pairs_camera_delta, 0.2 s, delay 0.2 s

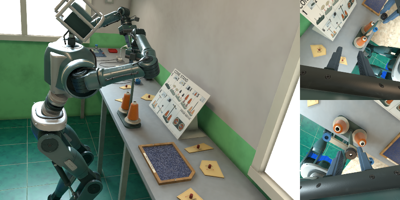R -88 -156 1639, -14 90 42, 90 29 -33, 35. L -110 -337 1813, 25 97 -3, -74 17 -65, 38. Base. Camera 861, 13 -90 -42

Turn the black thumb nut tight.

R: position x=+0 y=+0 z=+0 rotation rx=+0.0 ry=+0.3 rz=+0.1 grip=-35 | L: position x=+0 y=+0 z=+0 | base forward=+0 left=+0 turn_left=+0.0
